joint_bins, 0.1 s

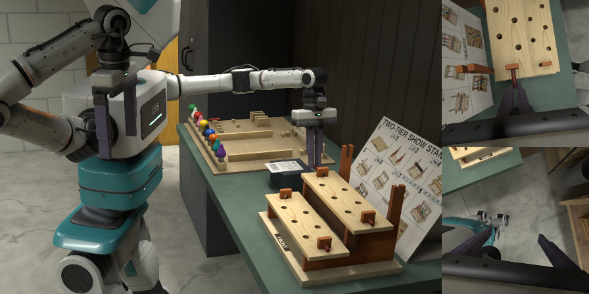R joints 28 121 28 121 150 -115 46, 179 -320 371, 0 0 -100, 0 -100 0, 128. L joints 92 30 -77 69 91 -92 -24, 594 168 159, 10 -19 -98, -89 -45 -1, 11. Torso joints 386. Base. Camera 626 -1301 786, -20 91 -37, 97 22 2

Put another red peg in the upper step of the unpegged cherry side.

128 128 128 128 128 128 128 255 128 127 128 127 128 128 128 0 128 128 128 128
